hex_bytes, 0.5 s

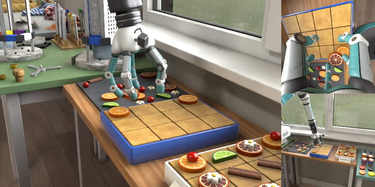R 0 283 797, 18 97 -14, -77 23 60, 92, tips 0 -54 147, 51 -16 146, 32 44 147, -31 43 147, -51 -16 146. Base. Camera 400, 0 35 94, 100 1 0

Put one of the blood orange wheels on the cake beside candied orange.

AA16209AB7F77E97A26C6800800800800800800800800800800800800800800800800800800
